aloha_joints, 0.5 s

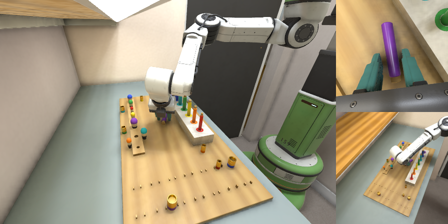R joints 20 94 -115 81 94 -95 -8, 892 10 952, -19 -46 -87, -92 38 0, 34. Torso joints 466. Camera 1030 531 1293, -24 -83 -51, -96 28 1
[0.345, 1.632, -2.015, 1.416, 1.635, -1.662, -0.137, 0.37, 0.466]

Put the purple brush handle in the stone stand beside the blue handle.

[0.346, 1.629, -2.016, 1.417, 1.633, -1.661, -0.135, 0.00, 0.466]
